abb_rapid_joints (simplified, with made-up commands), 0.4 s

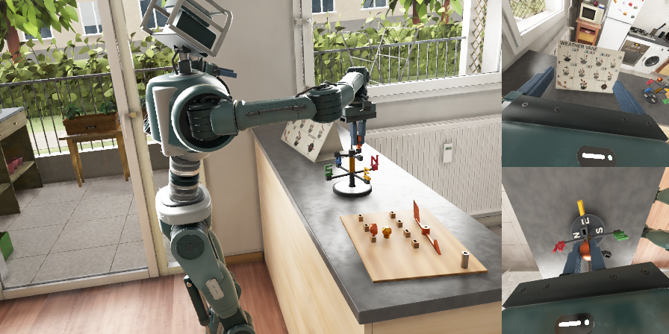R joints 94 21 -88 72 -88 94 135, 549 -98 190, 0 -1 -100, -99 -12 0, 17. L joints -42 45 96 118 104 -73 159, 275 555 371, 95 -7 -29, -7 -100 0, 110. Torso joints 483. Base. Camera -75 -1347 612, 19 92 -33, 97 -23 -9
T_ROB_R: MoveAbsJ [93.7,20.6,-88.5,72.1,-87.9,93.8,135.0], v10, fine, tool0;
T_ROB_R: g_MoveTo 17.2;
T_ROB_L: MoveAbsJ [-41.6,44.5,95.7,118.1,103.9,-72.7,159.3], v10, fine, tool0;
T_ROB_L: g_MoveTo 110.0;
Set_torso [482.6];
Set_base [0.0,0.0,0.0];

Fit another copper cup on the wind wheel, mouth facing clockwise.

T_ROB_R: MoveAbsJ [92.8,20.7,-88.9,72.0,-88.5,92.8,135.8], v30, fine, tool0;
T_ROB_R: g_MoveTo 0.3;
